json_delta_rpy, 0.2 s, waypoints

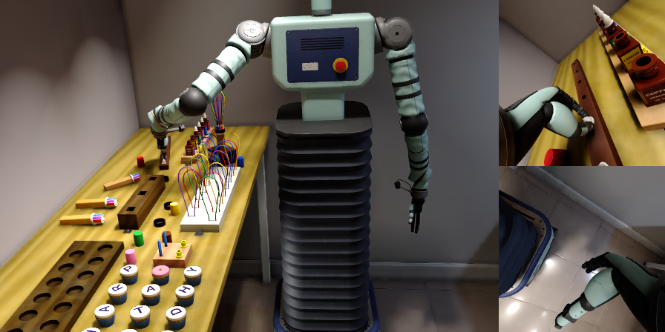R 55 -335 555, -67 24 -70, 64 -27 -71, 81, tips 13 -10 103, 18 89 104, 3 90 105. L 102 617 853, 0 0 -100, -90 -43 0, 1, tips 13 -29 104, 14 -49 104, 5 -36 58. Base. Camera -1852 30 1588, 92 12 -37, 10 -99 -6

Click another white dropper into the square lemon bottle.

{"right": {"position": {"x": -0.2, "y": 0.0, "z": 0.0}, "rotation": {"roll": 0.1, "pitch": 0.0, "yaw": 0.0}, "thumb": {"thumb_x": 0.0, "thumb_y": 0.1, "thumb_z": 0.0}, "index": {"index_x": 0.0, "index_y": -0.1, "index_z": 0.0}, "middle": {"middle_x": 0.0, "middle_y": -0.1, "middle_z": 0.0}}, "left": {"position": {"x": 0.5, "y": 0.6, "z": 13.4}, "grip": 0.00, "thumb": {"thumb_x": 0.7, "thumb_y": -9.8, "thumb_z": -3.1}, "index": {"index_x": 1.4, "index_y": 9.2, "index_z": -3.3}, "middle": {"middle_x": 0.0, "middle_y": 0.1, "middle_z": -2.1}}}
